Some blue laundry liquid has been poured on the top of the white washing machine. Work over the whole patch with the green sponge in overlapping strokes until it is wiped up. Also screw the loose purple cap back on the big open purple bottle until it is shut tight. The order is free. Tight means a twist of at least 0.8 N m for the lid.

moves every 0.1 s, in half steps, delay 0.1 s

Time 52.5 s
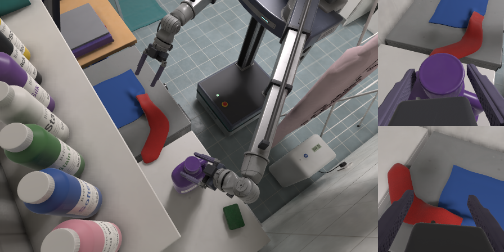C567 R455718397453567443423500563080e501676452 L503714306434560546557500582079e554676301

L500496502
hold
hold
L500496502500498500500
L500494500500480500500
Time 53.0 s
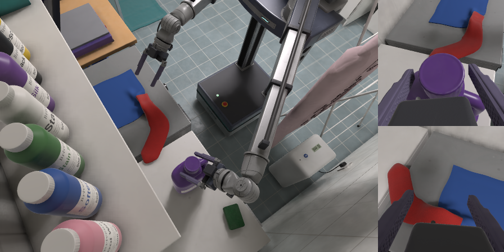C567 R455718397453567443423500563080e501676452 L503714306434560545557500582080e553676301

L499492496502460502500
L498488496502436504500
L497486492501420506500
L497482492499410508500
L499478490499406510500
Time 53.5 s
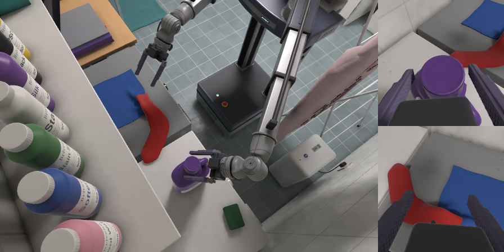C567 R455718397453567443423500563080e501676452 L502712304419558512514499599080e561676317

L501474490498406512500
L503470490496408513500
L505468491492416513500
L505466493490426513500
L503468494489436511500
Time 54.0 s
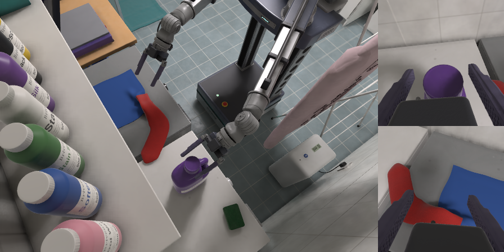C567 R455717397453567443423500563080e501676452 L503706301429549450442499581080e560676352

L503470496489446509500
L502470498489454507500
L504472498489458507500
L504472498491462507500
L506476497491468505500
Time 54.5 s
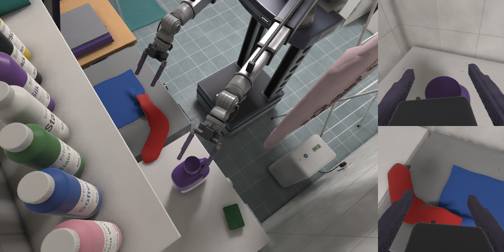C567 R455717397453567443423500563080e501676452 L504700300454539420413500550080e549676369

L504480499492476503500
hold
hold
L502496500500498500500
hold
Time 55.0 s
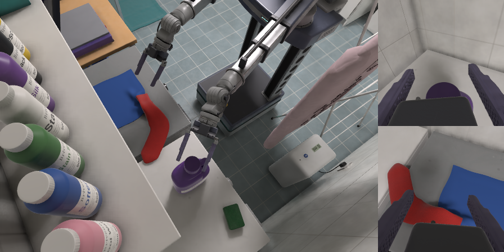C567 R455718397453567443423500563080e501676452 L504697299464534413408500538080e543676373

hold
hold
R500504502e500506500 L502504502e502506500
R500518502e500520500 L502518502e502520500
R500536502e500536498 L500536502e500536500
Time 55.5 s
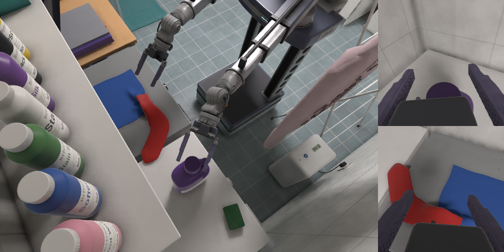C567 R455718397453567443423500563080e501676452 L504698299465535413407500538080e542676373

R500550502e498546496 L500550502e500546498
R500556500e498550496 L500554502e500550498
R500552500e498548498 L500550502e500548498
R500542502e502546502 L500540502e500546502
R500524502e502530504 L500522502e500530502
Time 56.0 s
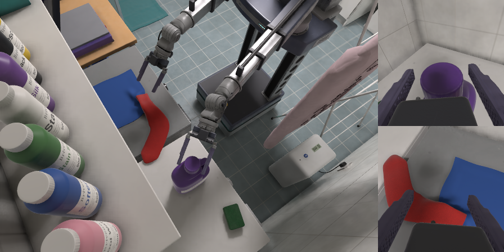C567 R455730397453567443423500563080e500687452 L504710299465535413407500538080e542687373

R500506502
hold
hold
hold
L500498502500500500460
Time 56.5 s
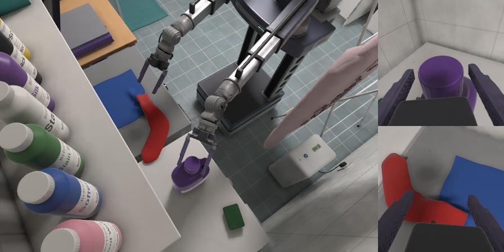C567 R455732397453567442423500563080e501690452 L505712299465534413407500538080e542690373

L500496502500500500460
L500496502500500500460
hold
L500498502500500500460
L500498502500500500460
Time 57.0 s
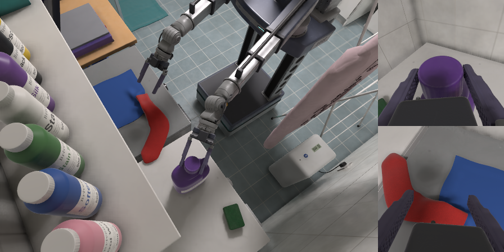C567 R455732397453567442423500563080e501690452 L504712299465534413407500538059e542690374

L500498502500500500490
L500498502500500500490
R502498502 L500498502500500500490
R516500486500498500500 L498498502500506500500
R536502463502496498492 L496498502500516500500
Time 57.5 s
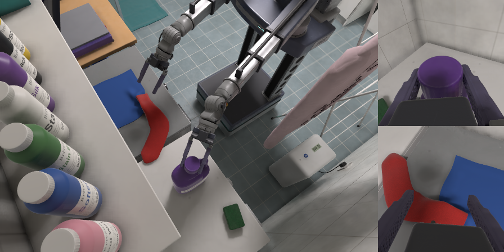C567 R455732397453567442423500563080e501690452 L504712300465534413407500538056e542690374

R558504436504492498500 L497498504500526500500
R578506418504490498487 L497498504500532500500
R591508404505488495500 L497500504500534500500
R594508401505488495500 L497500504500534500500
R592508400505488495495 L497500504500538500500
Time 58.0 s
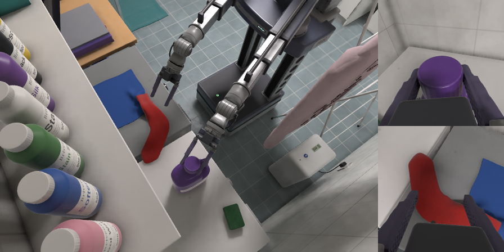C567 R472734378459570441418500557067e510690439 L503712300445534424419500558056e551690369

R591508404506488497500 L495500507500542500500
R587508406506488497495 L495500507500546500500
R593508404505488495500 L491500507500554500500
R596508397505486495495 L491498509500560500500
R598508395505486495500 L493498511500564500500
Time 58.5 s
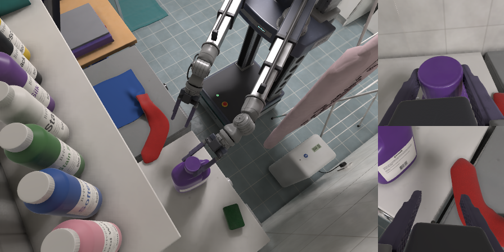C567 R495737353467574441413500549053e524690416 L502712301421534450446500584056e562690357

R598508395505486495495 L496498513500560500500
R598506397506488497500 L497498510500550500500
R591506406506488497500 L497498508500536500500
R577504422504490498500 L499498506500520500500
R553502445504492498500 L499498504500508500500
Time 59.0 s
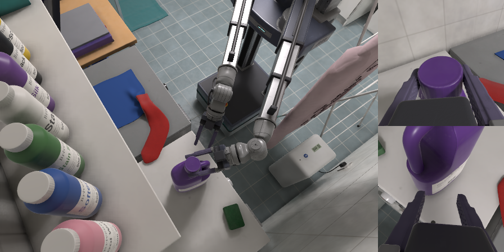C567 R519739328475578442408500539047e539690391 L502712303407534486485500599056e569690336

R529500472
R509498491500498498497
hold
hold
hold
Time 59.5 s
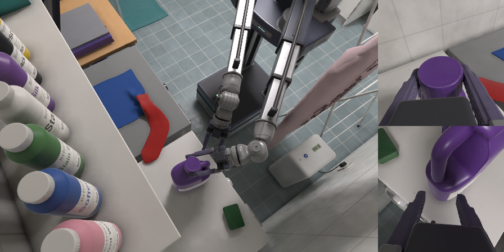C567 R524740322477579442407500537044e544690383 L502712303407534487487500599056e569690334

hold
hold
hold
R497496504
hold
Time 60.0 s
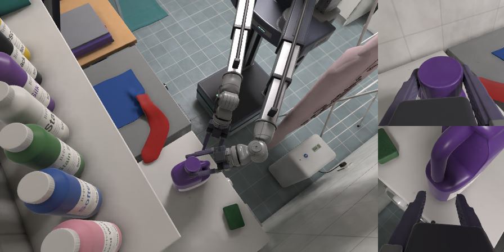C567 R524740322477578442407500537044e544690383 L502712303407534487487500599056e569690334

hold
hold
R499498492500496500500
R497500480502494500500
R494500467502490500500
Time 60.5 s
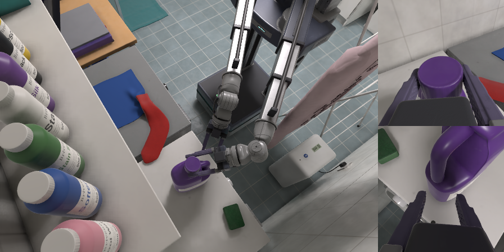C567 R524740321478578442406500535044e543690383 L502712303407534487487500599056e569690334

R495500458502490500500
R492500455502492500500
R490500457
R490498465
R491496475
